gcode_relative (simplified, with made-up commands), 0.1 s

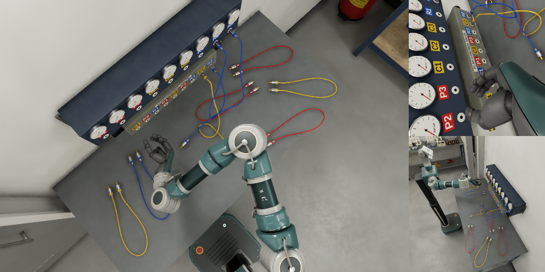R 604 -129 356, 100 -1 0, -1 -76 -65, 24, tips 15 27 124, 24 66 125, 6 67 125, -10 40 66, -21 39 59. Base. Camera 323 -124 1322, 16 -15 -97, -69 -72 0

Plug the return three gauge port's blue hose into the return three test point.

G91 G1 X0.1 Y0.0 Z-8.2 A0.0 B0.0 C0.0 S25.0
